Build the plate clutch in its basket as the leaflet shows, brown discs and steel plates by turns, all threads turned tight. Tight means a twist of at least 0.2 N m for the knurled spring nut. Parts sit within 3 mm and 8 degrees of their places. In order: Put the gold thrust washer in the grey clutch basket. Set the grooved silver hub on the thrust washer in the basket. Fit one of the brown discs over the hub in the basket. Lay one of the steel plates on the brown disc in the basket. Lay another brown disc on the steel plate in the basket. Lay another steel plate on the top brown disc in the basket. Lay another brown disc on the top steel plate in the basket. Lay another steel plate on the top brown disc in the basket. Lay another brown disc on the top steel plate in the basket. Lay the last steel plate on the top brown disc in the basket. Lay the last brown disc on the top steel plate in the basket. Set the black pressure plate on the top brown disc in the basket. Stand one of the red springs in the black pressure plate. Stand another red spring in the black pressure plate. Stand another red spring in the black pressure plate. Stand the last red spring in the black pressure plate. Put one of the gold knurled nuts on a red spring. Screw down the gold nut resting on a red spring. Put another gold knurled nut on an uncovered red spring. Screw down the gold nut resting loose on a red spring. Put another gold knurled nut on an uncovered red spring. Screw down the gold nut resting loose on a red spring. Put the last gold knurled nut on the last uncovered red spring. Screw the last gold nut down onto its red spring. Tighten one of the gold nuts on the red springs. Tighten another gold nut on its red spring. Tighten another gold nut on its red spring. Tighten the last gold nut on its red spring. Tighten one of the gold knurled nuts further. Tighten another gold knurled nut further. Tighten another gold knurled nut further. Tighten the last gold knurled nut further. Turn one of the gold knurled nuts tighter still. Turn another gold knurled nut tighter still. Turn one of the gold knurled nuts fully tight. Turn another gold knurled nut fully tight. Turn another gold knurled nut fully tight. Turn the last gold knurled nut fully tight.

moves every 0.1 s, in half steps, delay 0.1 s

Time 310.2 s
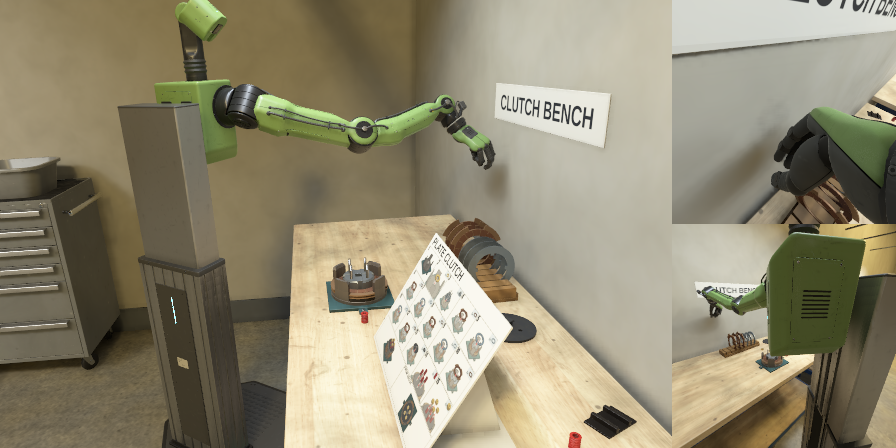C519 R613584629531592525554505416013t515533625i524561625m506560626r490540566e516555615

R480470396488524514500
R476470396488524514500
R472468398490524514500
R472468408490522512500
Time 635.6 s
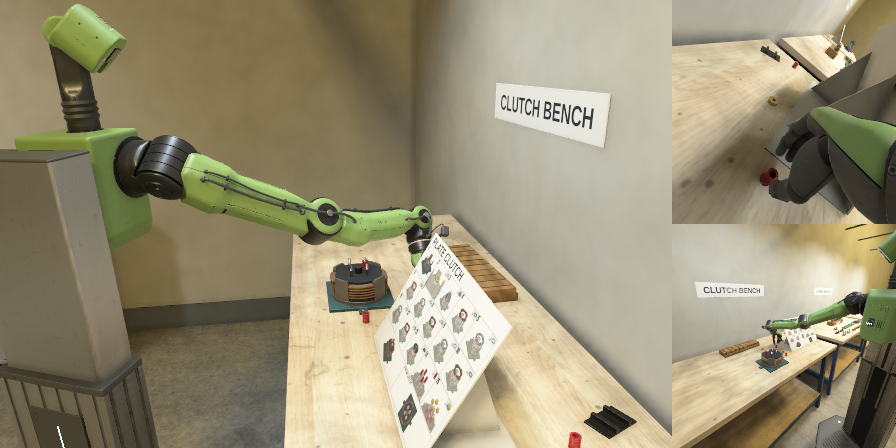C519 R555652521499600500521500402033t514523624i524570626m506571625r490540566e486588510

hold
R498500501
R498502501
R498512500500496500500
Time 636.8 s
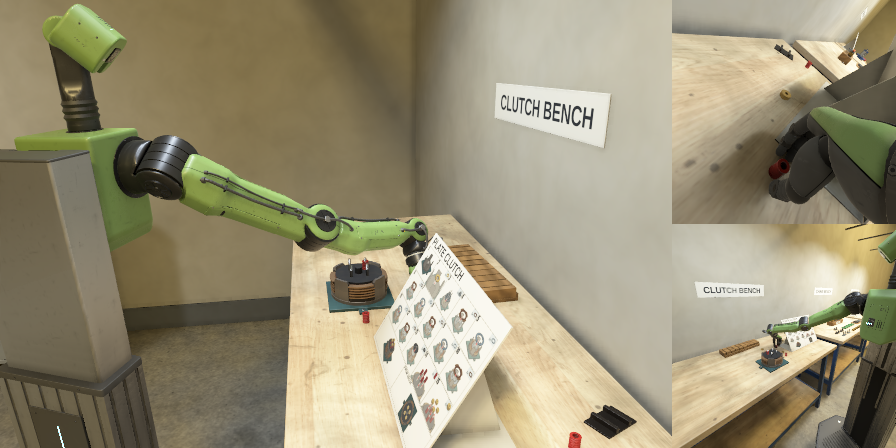C519 R555659521500600500530500405033t514523624i524570626m506571625r490540566e484591510

Rt500506500i500494500m500495500
Rt500505500i500494500m500495500
Rt500504500i500494500m500495500
Rt500504500i500493500m500495500
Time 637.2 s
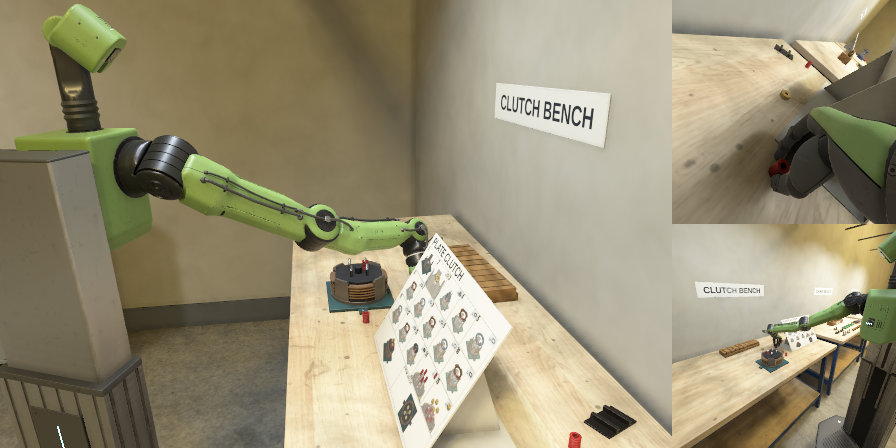C519 R555659521500600500530500405017t515531625i524562626m506564625r490540566e485591510

Rt500505500m500495500
Rt500500499i499499499m500495500
Rm500497500
Rt501507499i499494499m500499499
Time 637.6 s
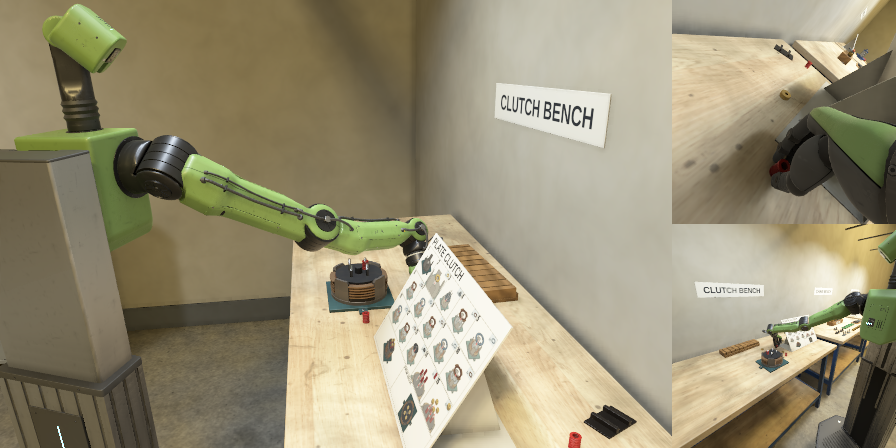C519 R555658521500600500530500405013t515531625i524559626m506559626r490540566e485591510

Rt501512497i499492498m500498498r500500497
hold
Rt501510497i499494498r500500497
Rm500496498r500500497
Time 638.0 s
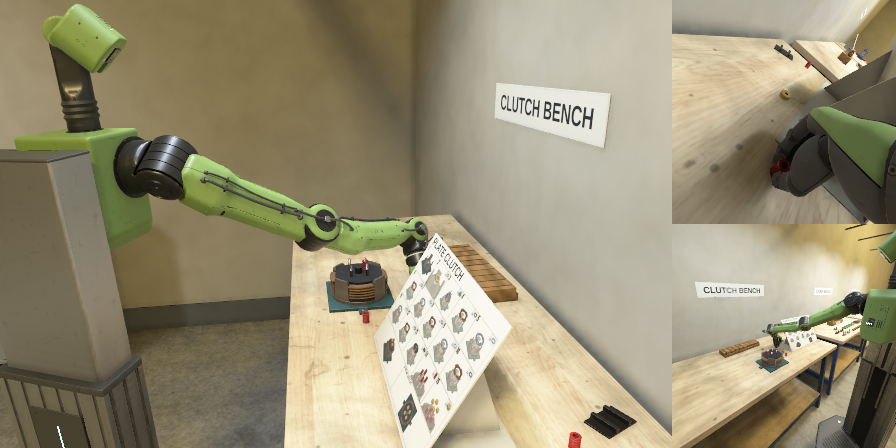C519 R555659521500600500530500405010t514533624i524558626m506559625r490541563e485591510

hold
Rr500500497
hold
R500496500t502510498r500501497
R500480500500508500500
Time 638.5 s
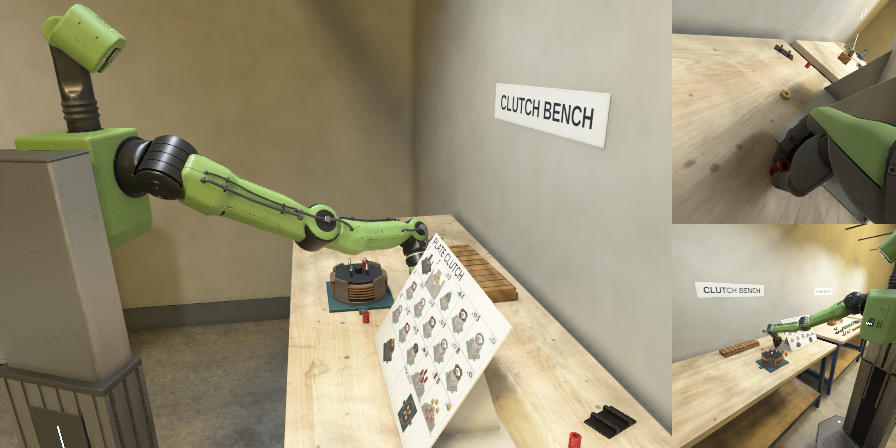C519 R555659521500600500530500405010t514533624i525557626m507559625r490541559e485591510

R501462504500512500500
R501456521500496502500t502510497r500501498
R503462540501474504500
R500472562503454507500
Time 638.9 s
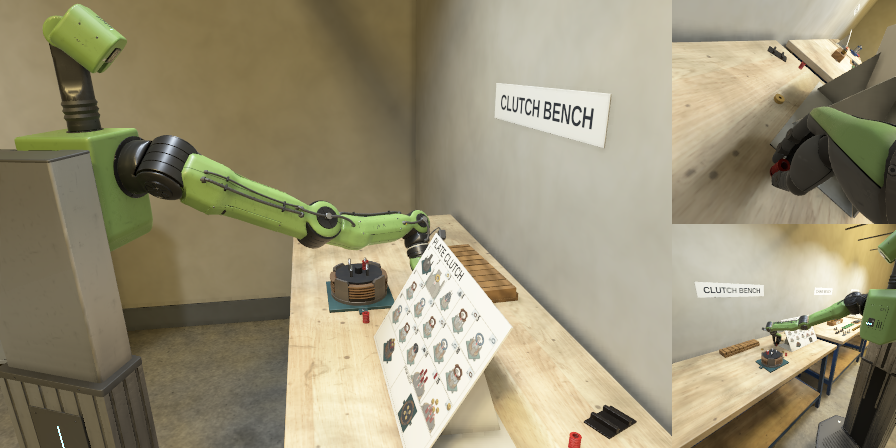C519 R555652523499600500527500404010t515533625i525558626m507559625r490542557e485589510

R495476577503440507500
R488478588503434507500
R483478592503434507500
R476478597503434505500
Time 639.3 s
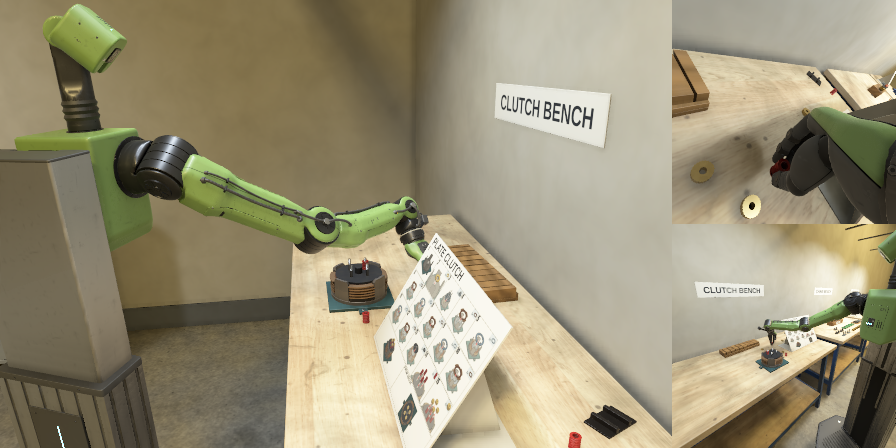C519 R554647537494600500562504422010t515533625i525558626m507559625r490542556e484593509

R470476602503434503500
R464474604503436503500
R462470604504440501500
R460470602504444501500
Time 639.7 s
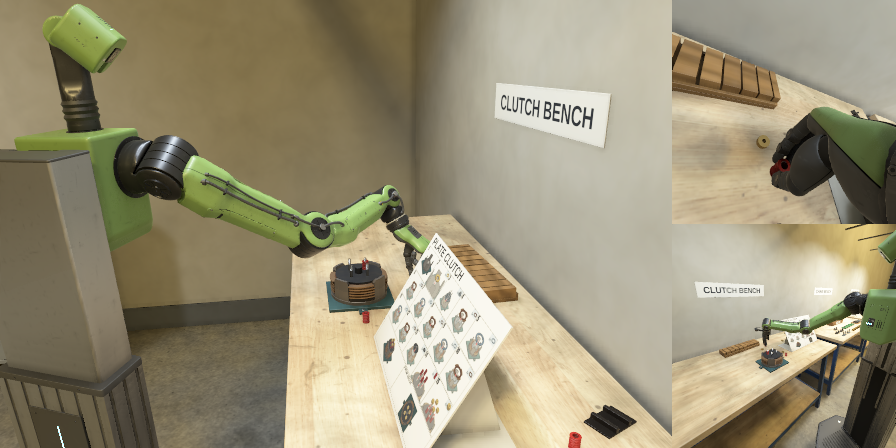C519 R548642558491600498591507459010t515533625i525558626m507559625r490542556e480596513

R458470601504448501500
R456470601504450499500
R454468600506452499500
R452468600506456499500
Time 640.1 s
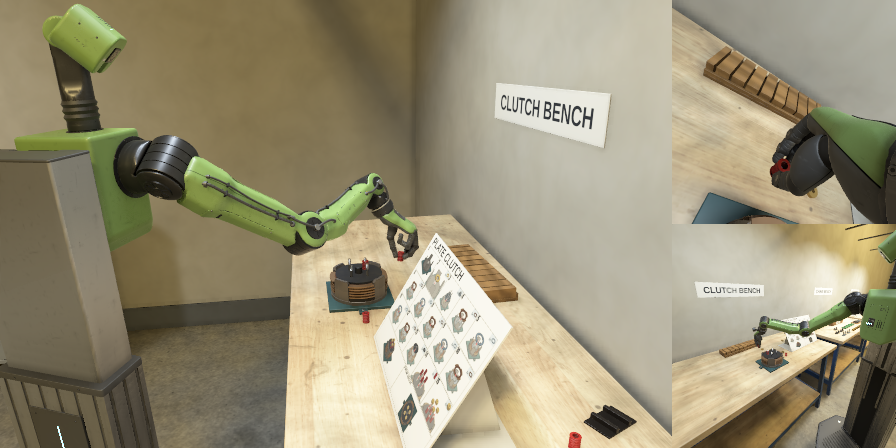C519 R539636578492600497600508497010t515533625i525558626m507559625r490542556e476597520

R451468597504458499500
R447470595504458499500
R445468596504460499500
R444468594505460497500
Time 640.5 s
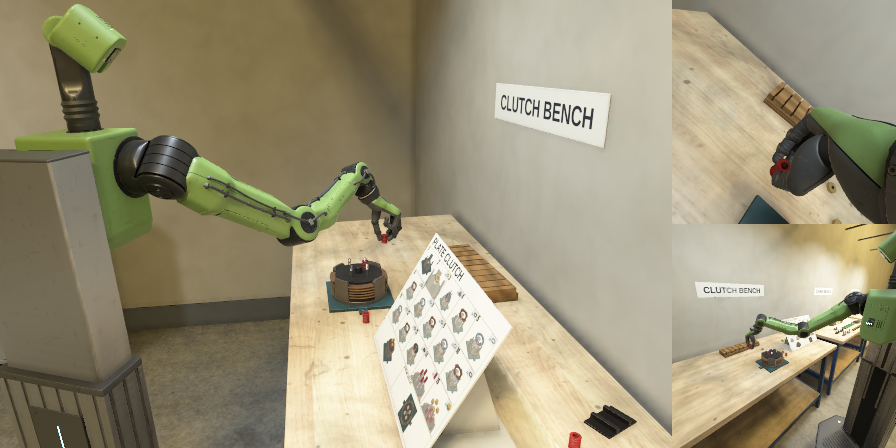C519 R529629598493600498595507529010t515533625i525558626m507559625r490542556e471595531

R442468593505460497500
R438468590503460497500
R437466588503462497500
R436466582503464495500
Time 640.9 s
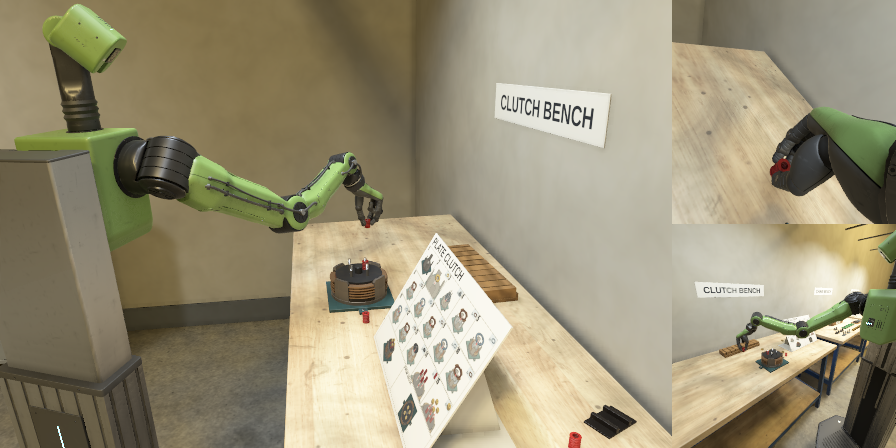C519 R517623618495600499583505555010t515533625i525558626m507559625r490542556e464591542

R440468574503466495500
R450474558501472494500
R464482541501480496500
R481492522
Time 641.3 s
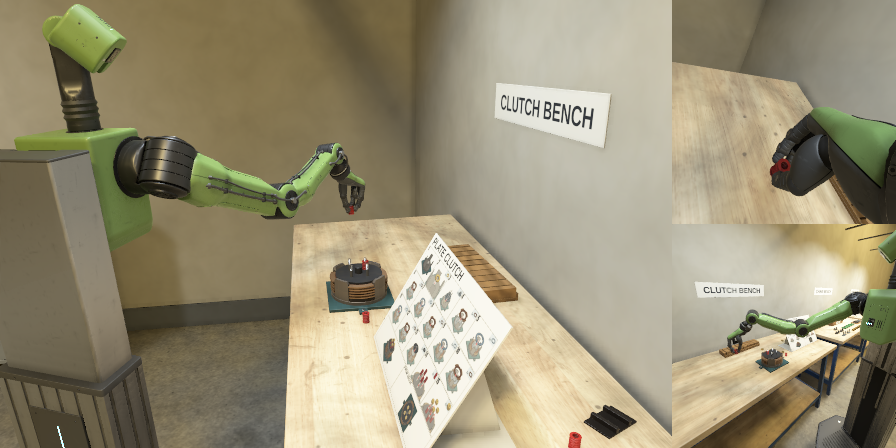C519 R506616633499600499567501574010t515533625i525558626m507559625r490542556e458585551

hold
R500500500502500500500
hold
hold
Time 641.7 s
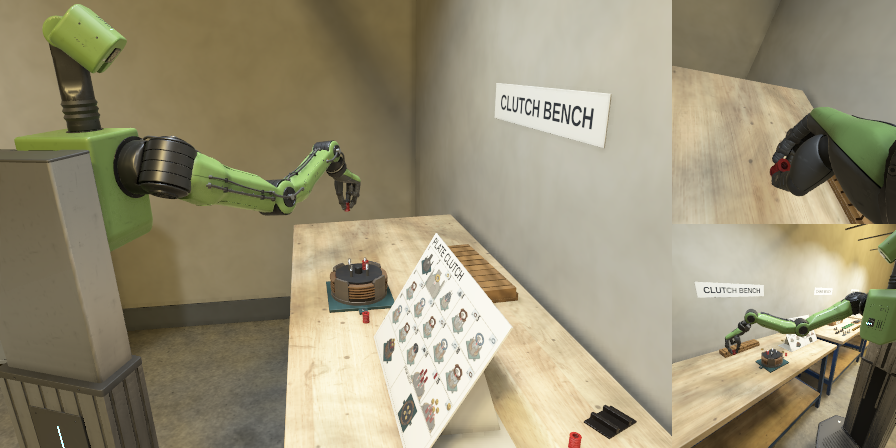C519 R503615635500600500564500577010t515533625i525558626m507559625r490542556e457584552

hold
B500500507
B500500518
R498500501 B500500533
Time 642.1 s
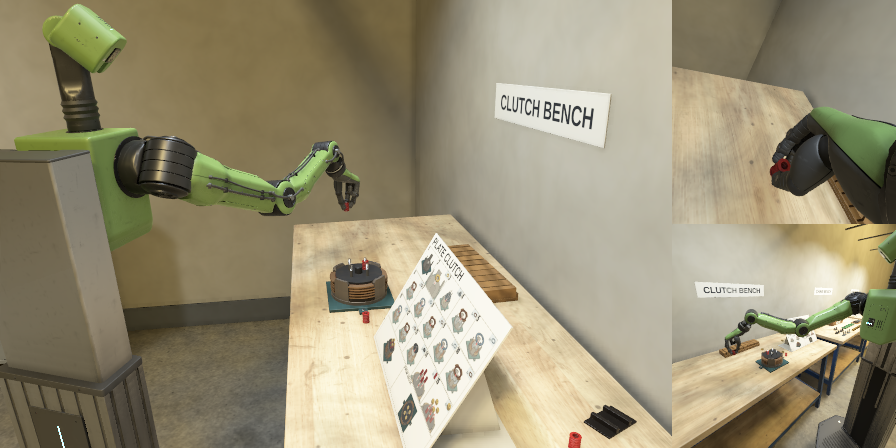C519 R502615637500600500563500577010t515533625i525558626m507559625r490542556e457584552

R495500503 B500500545
R495500503 B500500557
B500500565
R498498499 B500500572
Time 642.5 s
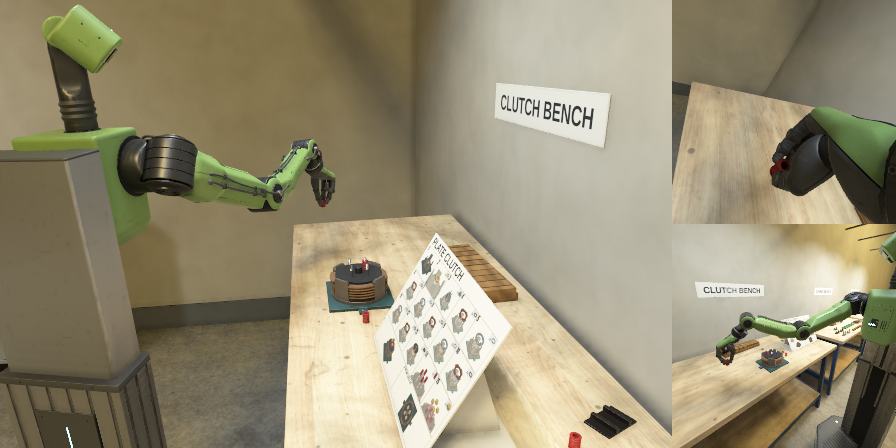C519 R478616654500600500552500585010t515533625i525558626m507559625r490542556e447584563

R498498499 B500500576
B500500579
R497500501 B500500578
B500500575
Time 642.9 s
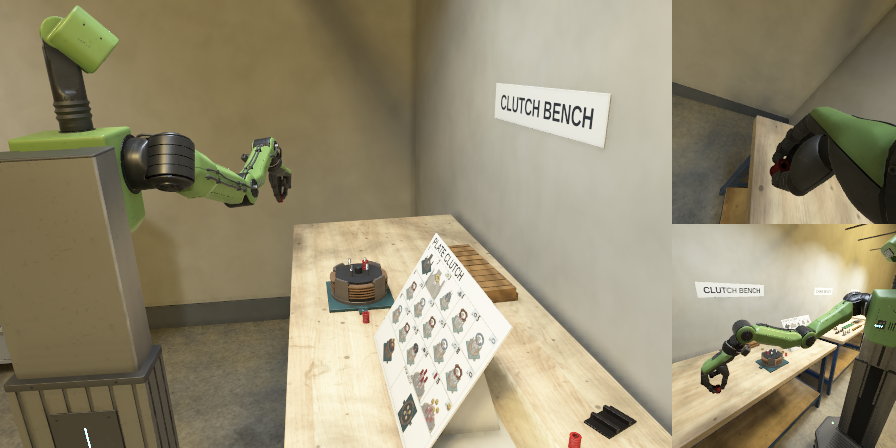C519 R438615674500600500532500595010t515533625i525558626m507559625r490542556e428584578

Rt502510497i498493498m499497499r500501500 B500500570
B500500562
R501500499 B500500553
B500500541
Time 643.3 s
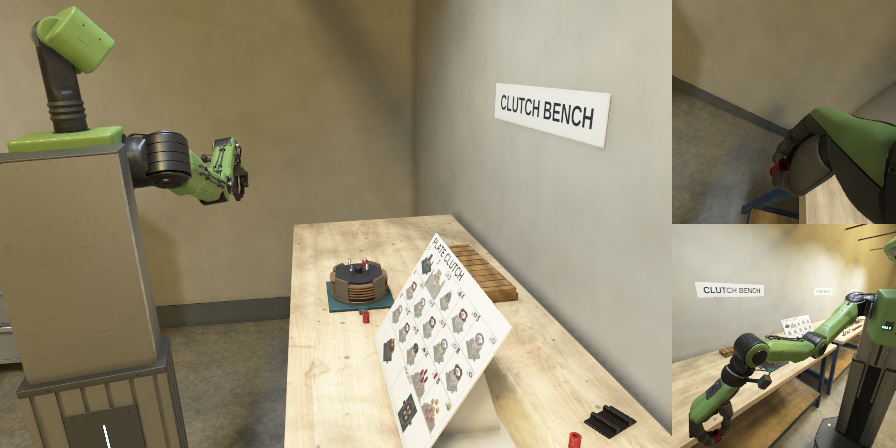C519 R399615684500600500513500599010t515534624i524558626m506559625r490543556e407584588

R503498500 B500500528
R503498500t502510497 B500500514
R504498499 B497500504
Ri498492497 B490500500
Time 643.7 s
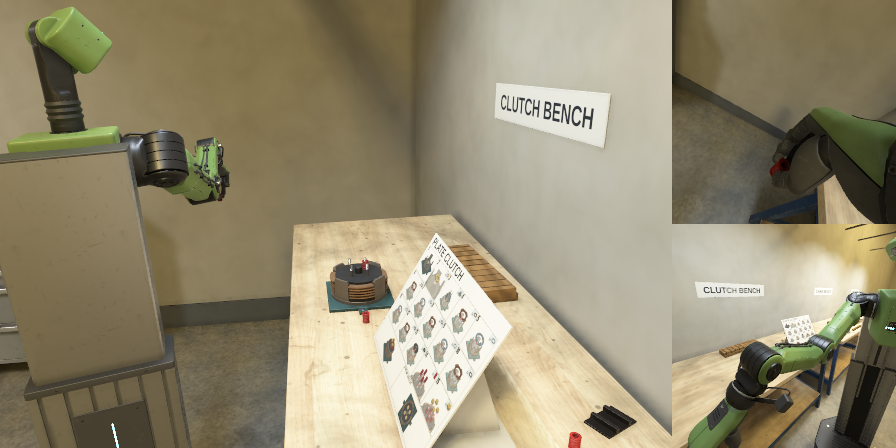C519 R385615686500600500506500600010t515534624i524558626m506559625r490543556e398584591

Rt502511497m500496499 B479500500
B468500500
B458500499
B450500499
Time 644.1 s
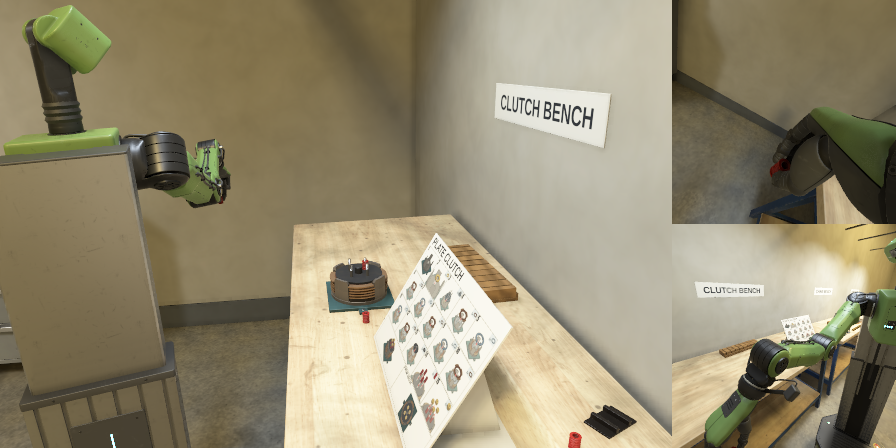C519 R388616677500600500505500600010t515533624i524558626m506559625r490543556e401584584

Rt502512496i499492497 B443500500
R502500499500500500500m500496498 B437500501
B433500501
B430500501
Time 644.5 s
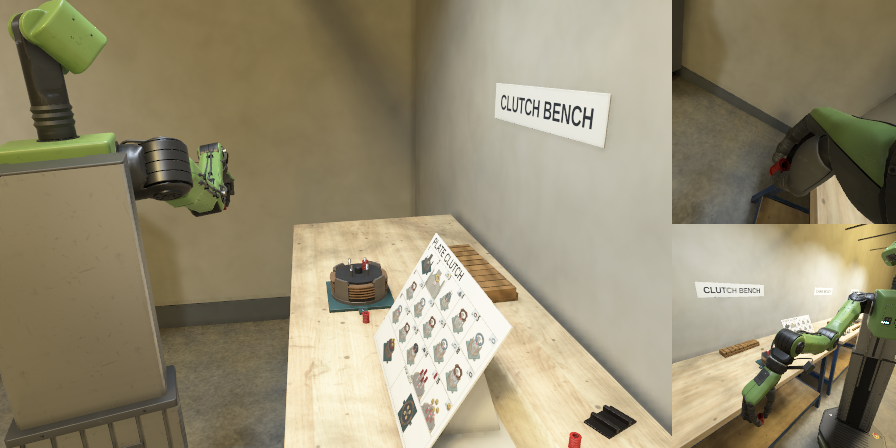C519 R396616653500600500505500600009t515534624i525558626m506559625r490543556e408584562

R500496497 B430500500
B431500500
B434500501
B439500501
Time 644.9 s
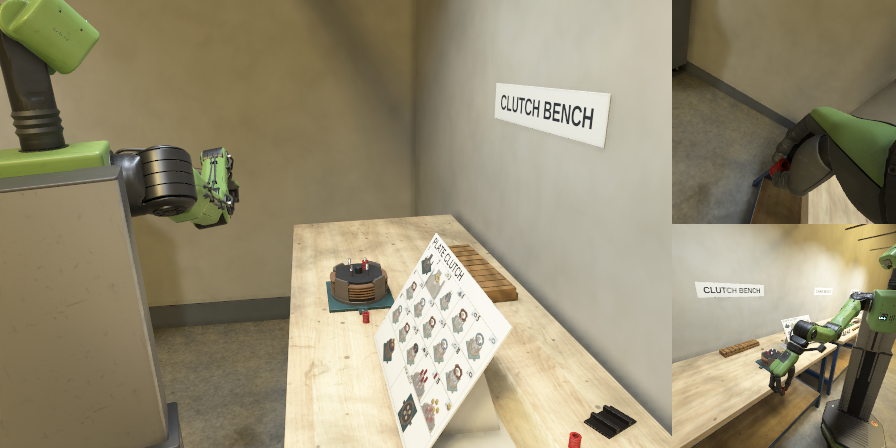C519 R406615626500600500505500600009t515534624i525557626m506558625r490543556e418584535

B446500501
B453500500
B462500500
B472500500
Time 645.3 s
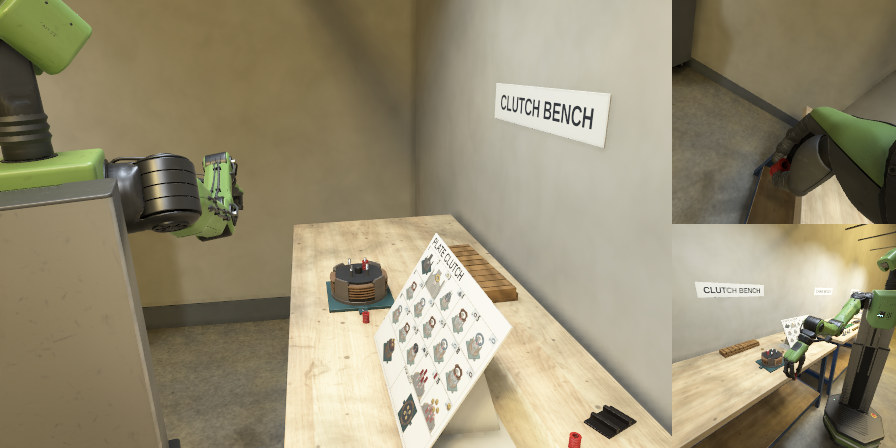C519 R413615605500600500505500600009t515534624i525557626m506558625r490543556e426584513

B483500501
B493500499
B499500492
B501500478
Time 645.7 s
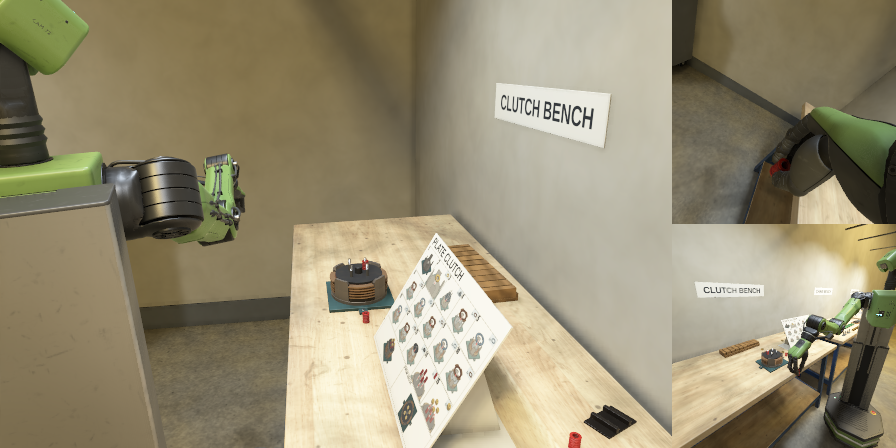C519 R416615599500600500505500600009t515534624i525557626m506558625r490543556e429584505

R503500500 B500500462
R506498498 B500500449
R506498497 B500500438
B500500430
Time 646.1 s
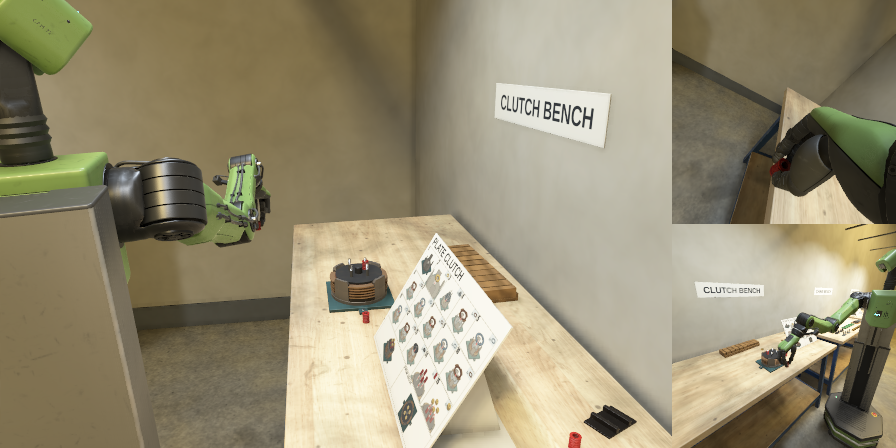C519 R440615596500600500517500599009t515534624i525557626m506558625r490543556e439584502

R500500500 B500500425
B500500425
R501498498 B500500427
B500500431
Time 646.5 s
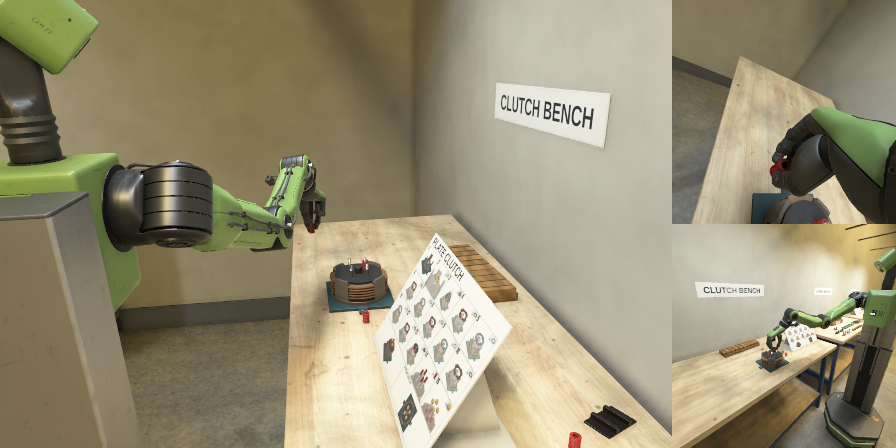C519 R482616583500600500538500593009t515534624i525557626m506558625r490543556e460584491

B500500439
R498500499500500500500 B500500451
R497500501 B500500464
B500500479
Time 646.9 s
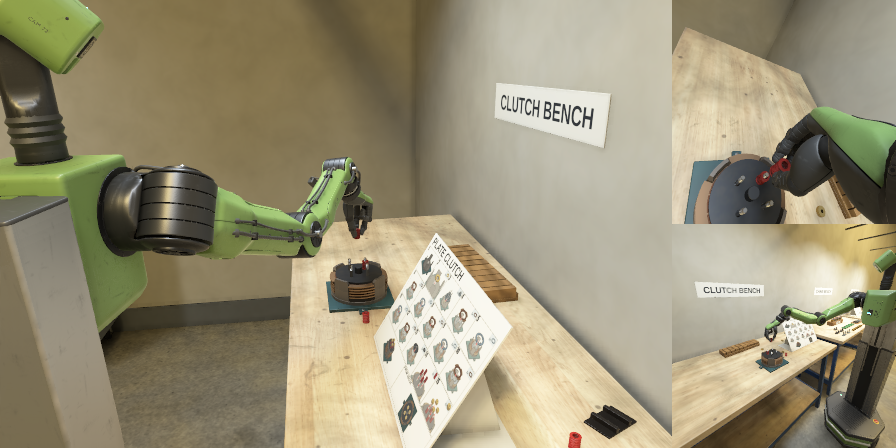C519 R511615567500600500553500585009t515534624i525557626m506558625r490543556e476584479

R497500501
R496500501
hold
hold
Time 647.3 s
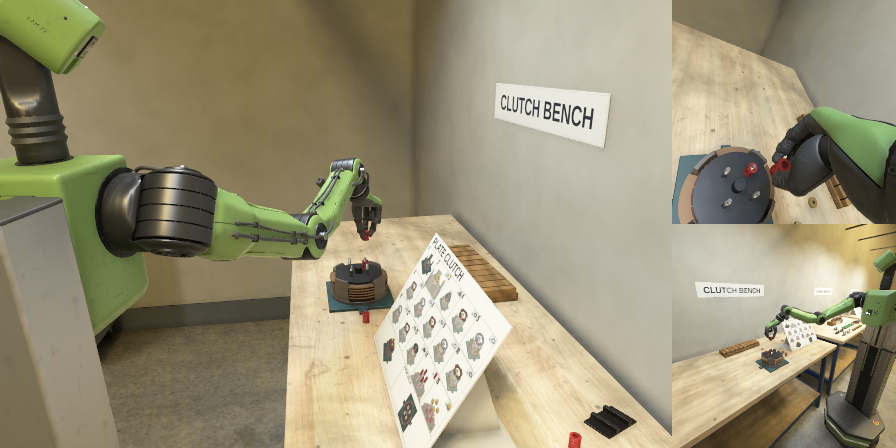C519 R515615564500600500555500584009t515534624i525557626m506558625r490543556e479584476

hold
Rt501512497i497491497
R500508500e500508500
R497522501e500524500
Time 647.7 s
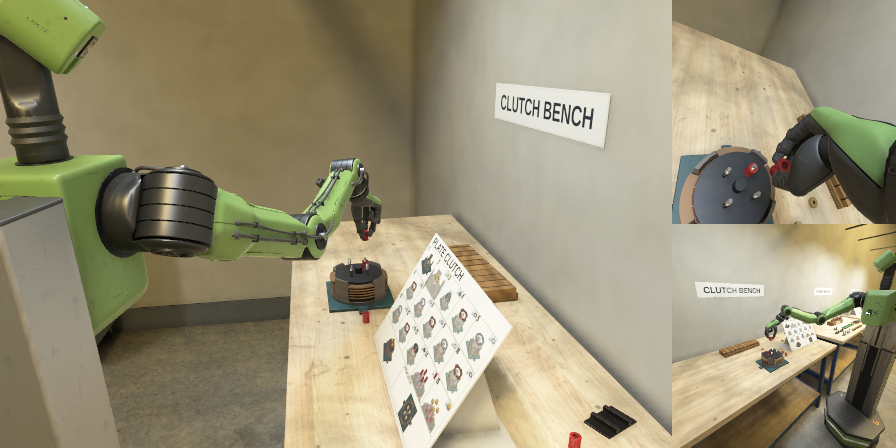C519 R515616564500600500554500584009t514534624i524557626m506558625r490543556e479584476

R498540499e500538500
R500546500e500542500
R502546501e500542500
R500536500e499540502
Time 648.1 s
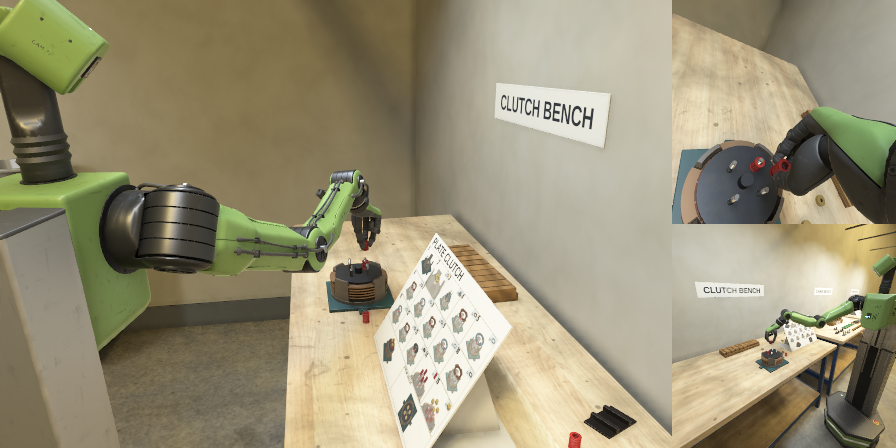C519 R515624564500600500554500584010t514533625i524557626m506558625r490543556e479591476

R498518499e501526504
hold
R500498500
hold
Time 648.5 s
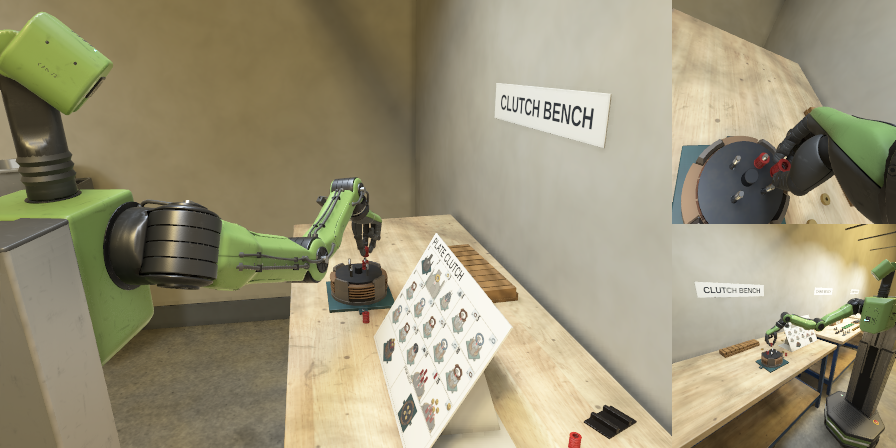C519 R514627564500600500554500584010t514533625i524557626m506558625r490543556e479596476

hold
hold
R501502498
R500506494500502500500
R501508492
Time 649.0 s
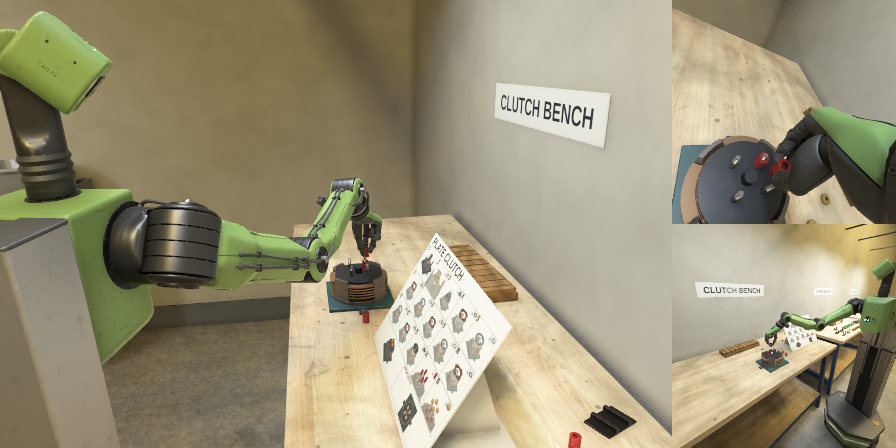C519 R515628564500600500555500584010t514533625i524557626m506558625r490543556e479596476

R501508492500502500500
R503508492500502500500
R501508492500502500500
R501508492500502500500
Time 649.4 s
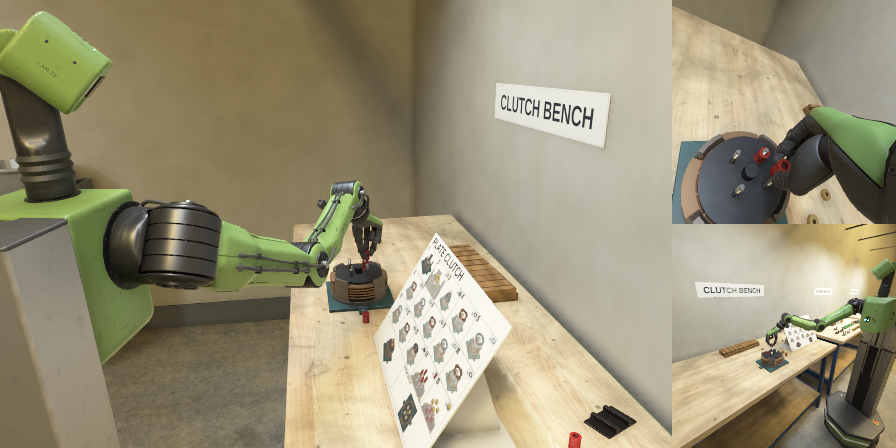C519 R515630563500600500556500583010t514533625i524557626m506558625r490543556e479599474

R501510492
R502510494
R501510498
R500510500
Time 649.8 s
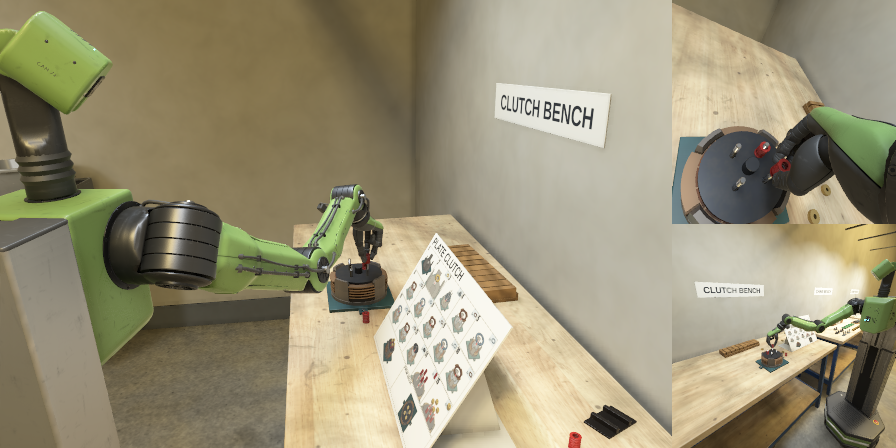C519 R515632561500600500557500582010t514533625i524557626m506558625r490543556e479601473

R500510500t503512496i498492497
R500508500
hold
R498502499
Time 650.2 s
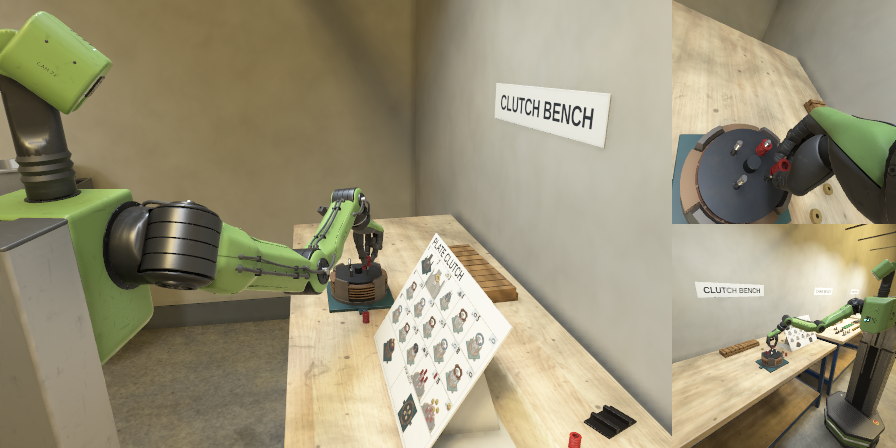C519 R515634561500600500557500582010t514534624i524558626m506558625r490543556e479601473

hold
hold
R500508500
R500518500
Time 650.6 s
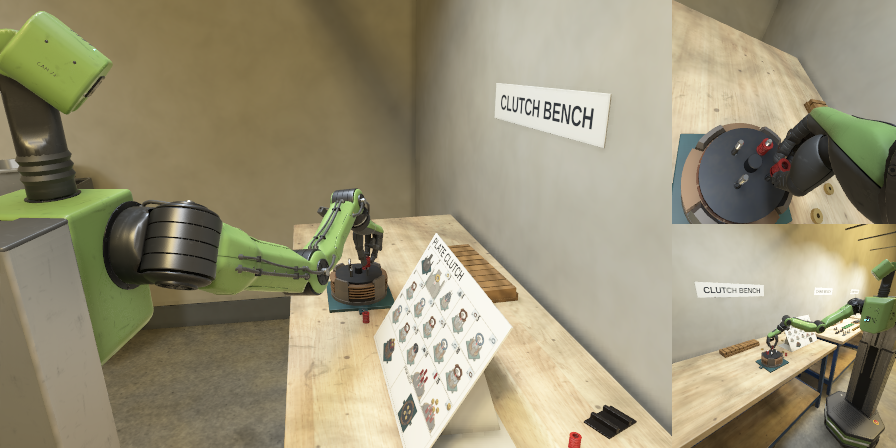C519 R515634561500600500557500582010t515534624i524558626m506558625r490543556e479602473

R500524500
R500524500
R500524500
R500520500
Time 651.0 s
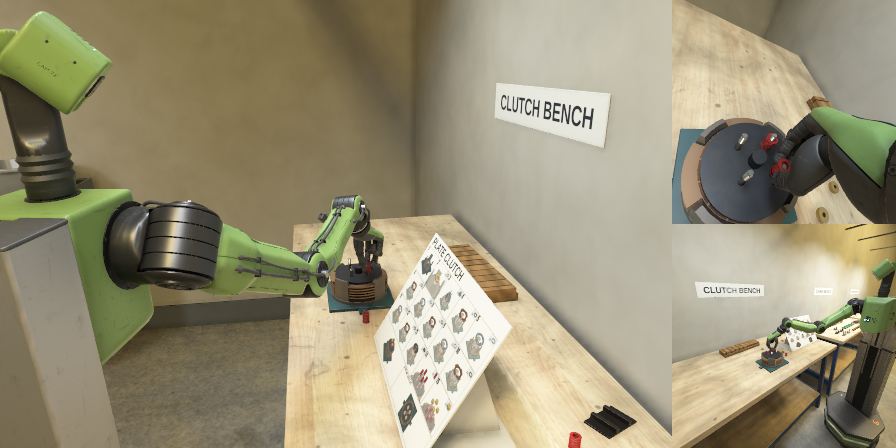C519 R515639561500600500557500582010t515534624i524558626m506558625r490543556e479603472

R500512500
hold
hold
Rt501506499i499496499m500498499
